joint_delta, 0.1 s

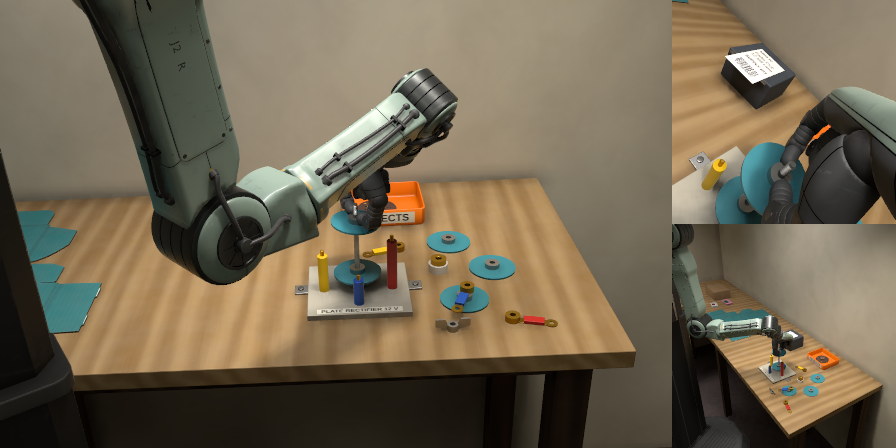R joints -11 1 103 38 -91 -62, 444 214 972, -7 6 -100, 17 99 4, 7, tips 23 37 129, 25 72 131, 8 54 75, -14 51 67. Torso joints 840. Base. Camera -135 -673 1528, 46 76 -47, 84 -54 -5

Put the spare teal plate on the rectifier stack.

R509524420520497489493t502522488i503479487m500500501r500500500 B500500500
